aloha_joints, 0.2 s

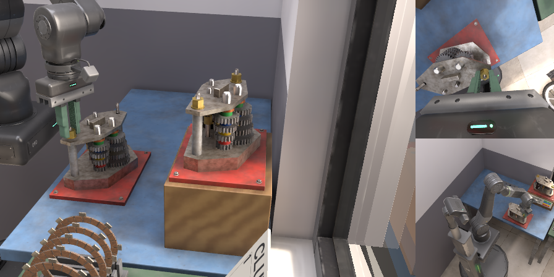R joints 31 26 104 0 50 -4, 360 -256 148, 0 0 -100, -46 -89 0, 18. Torso joints 472. Base. Camera 748 -1104 566, -10 90 -44, 99 12 3
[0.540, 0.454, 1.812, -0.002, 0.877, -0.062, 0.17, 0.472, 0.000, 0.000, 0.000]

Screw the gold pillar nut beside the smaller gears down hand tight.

[0.540, 0.453, 1.810, 0.002, 0.876, 0.449, 0.08, 0.472, 0.000, 0.000, -0.001]
